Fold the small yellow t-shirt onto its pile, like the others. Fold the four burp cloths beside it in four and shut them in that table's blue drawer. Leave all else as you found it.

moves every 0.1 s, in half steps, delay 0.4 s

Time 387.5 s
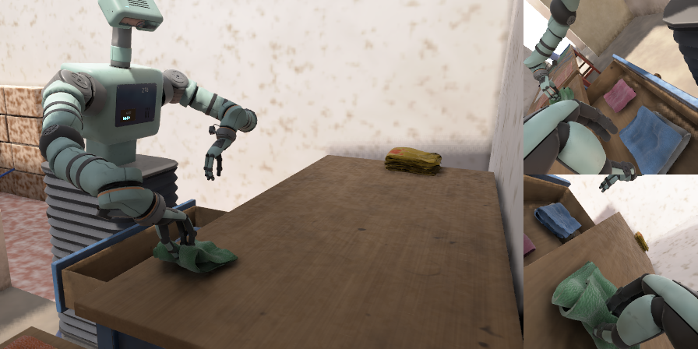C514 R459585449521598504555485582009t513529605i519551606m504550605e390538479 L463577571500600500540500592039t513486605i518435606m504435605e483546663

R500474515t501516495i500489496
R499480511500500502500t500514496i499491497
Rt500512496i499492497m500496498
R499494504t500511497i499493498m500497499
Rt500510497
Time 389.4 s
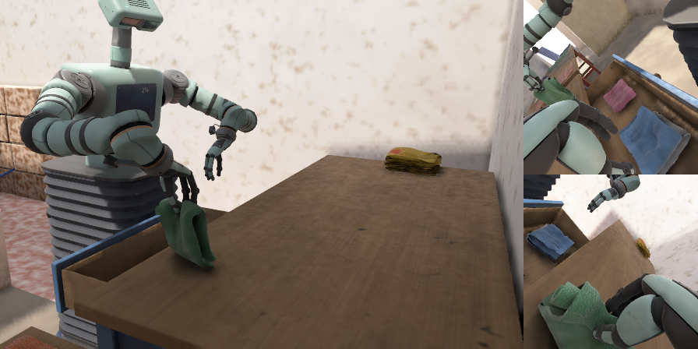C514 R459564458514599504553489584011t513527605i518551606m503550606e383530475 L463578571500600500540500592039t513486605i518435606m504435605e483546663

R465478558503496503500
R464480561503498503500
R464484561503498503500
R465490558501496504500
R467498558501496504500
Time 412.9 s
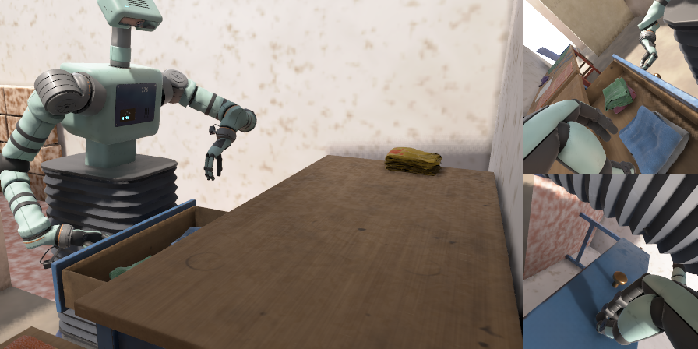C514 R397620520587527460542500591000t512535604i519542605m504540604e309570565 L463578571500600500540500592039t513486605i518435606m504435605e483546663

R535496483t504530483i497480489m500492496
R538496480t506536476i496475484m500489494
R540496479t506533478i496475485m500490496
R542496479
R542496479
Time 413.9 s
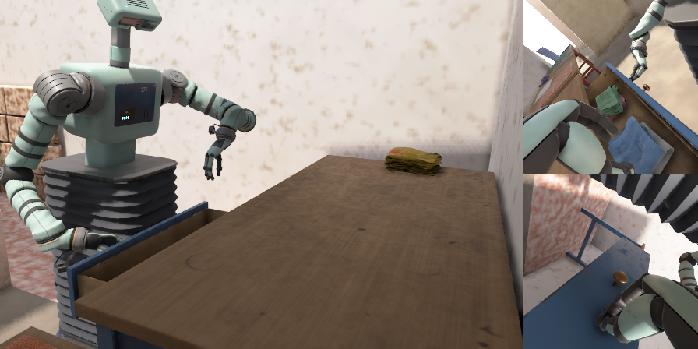C514 R410620515587527460542500591000t511538603i518537604m504538602e316576558 L463577571500600500540500592039t513486605i518435606m504435605e483546663

R540496479
R540496479
R542496479
R542496479
R542496479
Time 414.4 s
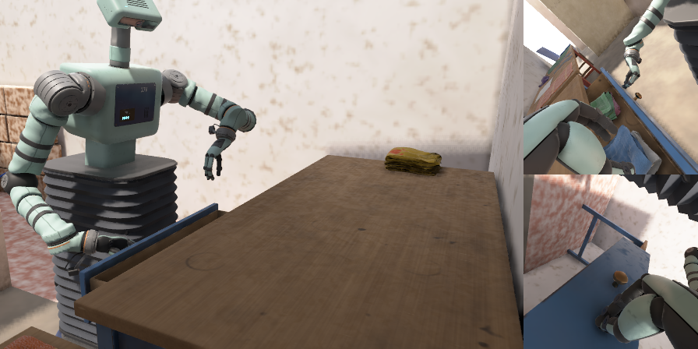C514 R418620511587527460542500591000t511538603i518537603m504538602e321580552 L463577571500600500540500592039t513486605i518435606m504435605e483546663

R540496479
R540496479
R541496481
R543496481
R542496479
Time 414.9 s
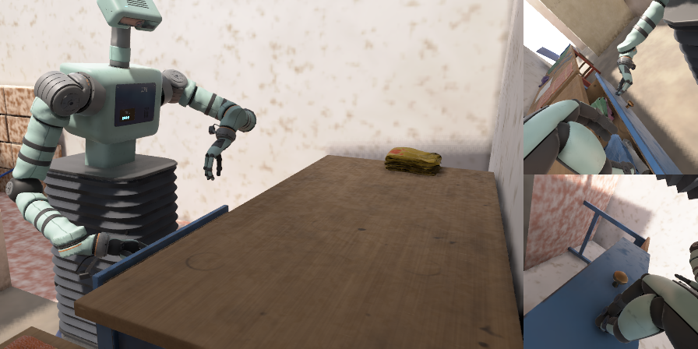C514 R428620506587527460542500591000t511538603i518537603m504538602e327583546 L463577571500600500540500592039t513486605i518435606m504435605e483546663

R541496481
R541496481
R541496481
R537496482
R533496485
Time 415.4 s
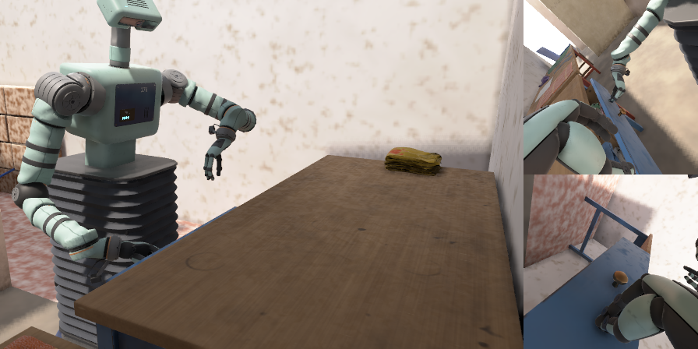C514 R437620501587527460542500591000t511538603i517536603m504538602e334586541 L463577571500600500540500592039t513486605i518435606m504435605e483546663

R530496486
R524496490
R517496494
hold
hold
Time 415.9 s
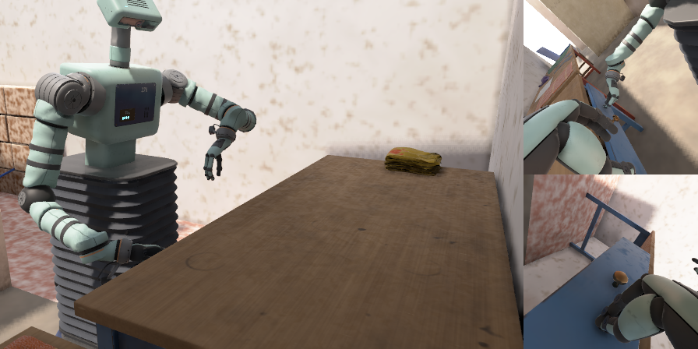C514 R445620498587527460542500591000t511538603i517536603m504538602e341587536 L463577571500600500540500592039t513486605i518435606m504435605e483546663

R515496494
R520496491
R522496490
R520496491
R519496493
R519496493
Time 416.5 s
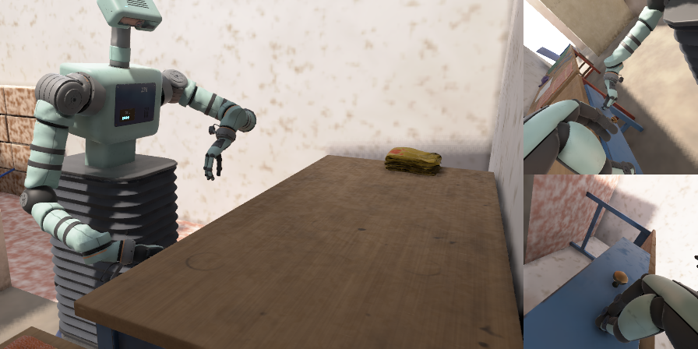C514 R446620497587527460542500591000t511538603i517536603m504538602e343588535 L463577571500600500540500592039t513486605i518435606m504435605e483546663

R519496493
R519496493
R522496490
R524496490
hold
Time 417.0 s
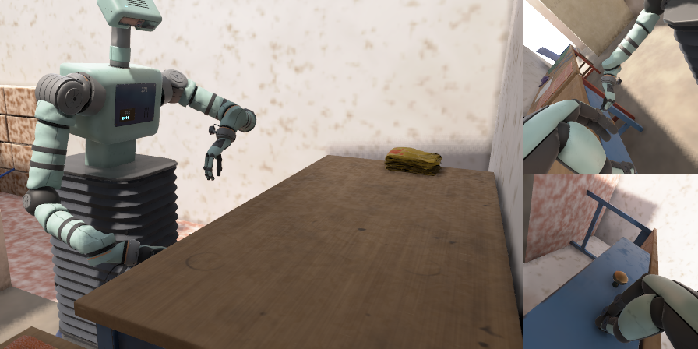C514 R450620495587527460542500591000t511538603i517536603m504538602e346588533 L463577571500600500540500592039t513486605i518435606m504435605e483546663

hold
R513496495t506528483i498486491m500496498 L504498501t500505500i500495500m500495500
R500496500t502501500i501509503m499518506 L503498503t500511500i500489500m500489500
R482494509t501464503i502539504m499539506 L502496508500498500500t500516500i500484500m500484500
R465492517t500452501i502546502m500549504 L497492511t500518499i500483499m500482500e498504509
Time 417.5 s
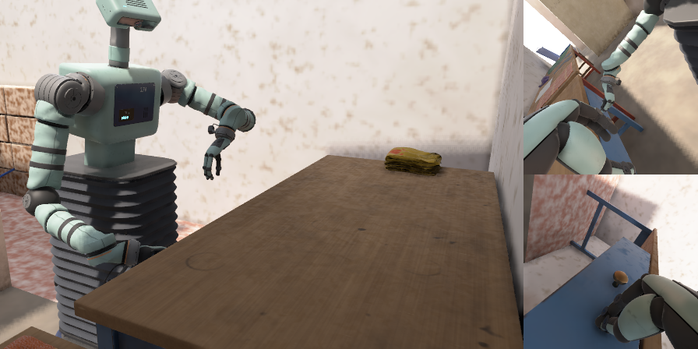C514 R450620495587527460542500591000t511538603i517536603m504538602e347588533 L462577572500600500540500592039t513486605i518435606m504435605e483546663

R455492520t501455499i500541498m500538499 L493490514500496500500t500516498m500485500
R453492518t501474497i498523496m500520497 L491490515500496500500i500491499
R457488517500500500500 L495490514500496500500
R460486514500502502500 L497492513500494500500
R462480514503502505500 L498492515500494500500
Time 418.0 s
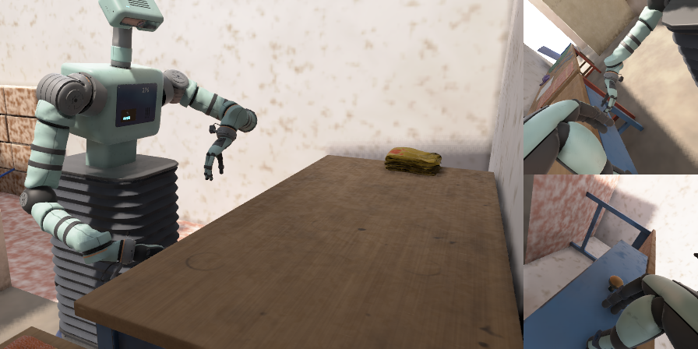C514 R445620497587528460542500591057t512506607i520574608m503577608e342588535 L463577573500600500539500592073t512503605i518417605m504417605e483546664

R464472513504502509500 L496490516500494500500
R464466511505504511500 L496490517500492500500
R465462509507506513500 L495490520500492500500
R471462509507506513500 L494490518500492500500
R475464508507504513500 L498490515500492500500
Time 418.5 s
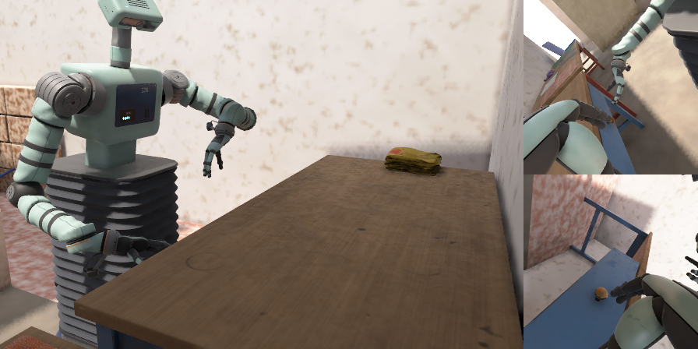C514 R435617501586530459543500590081t513490603i518589604m503589606e331585540 L462575576500600500535500594081t512511603i518411604m503411605e483545668

R481470505506504509500 L499492511500494500500
R486476503504502507500 L498494509
L498496507500498500500
hold
L498496500
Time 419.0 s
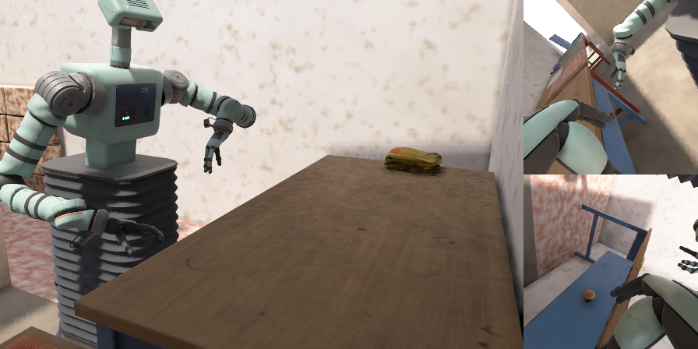C514 R425607504579544457548500588081t513490603i518589604m503589606e319578538 L461573581500600500527500596081t512511603i518411604m503411605e482543673

R499496502
hold
hold
hold
hold
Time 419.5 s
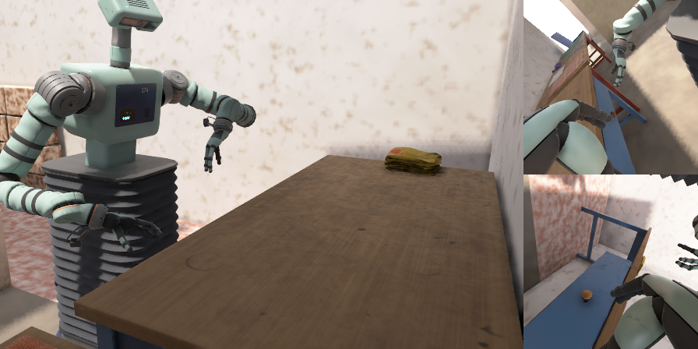C514 R424605504577547457548500588081t513490603i518589604m503589606e317577536 L461572582500600500526500597081t512511603i518411604m503411605e482542674

hold
L498498500
hold
L498498500
hold
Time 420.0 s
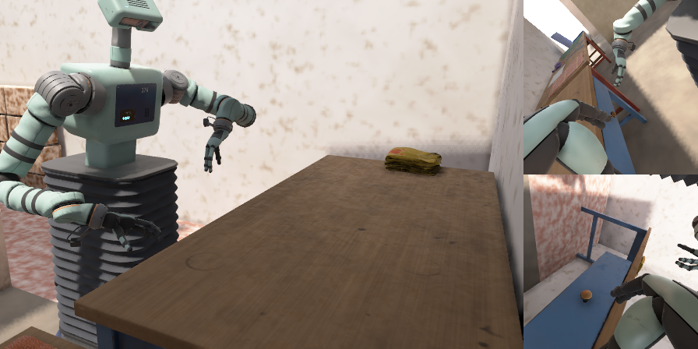C514 R424605504577547457548500588081t513490603i518589604m503589606e317577537 L461572582500600500526500597081t512511603i518411604m503411605e482542674

hold
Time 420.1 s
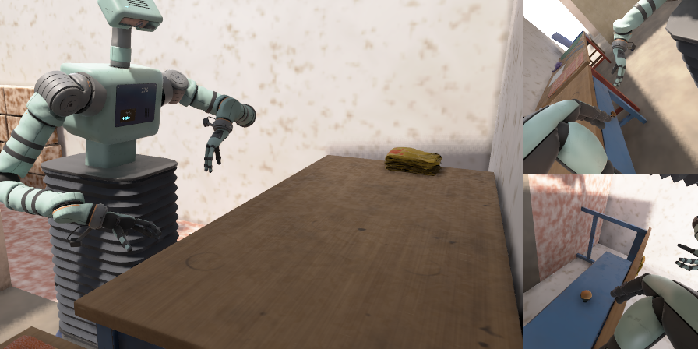C514 R424605504577547457548500588081t513490603i518589604m503589606e317577537 L461572582500600500526500597081t512511603i518411604m503411605e482542674

hold
hold
hold
hold
hold
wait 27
done
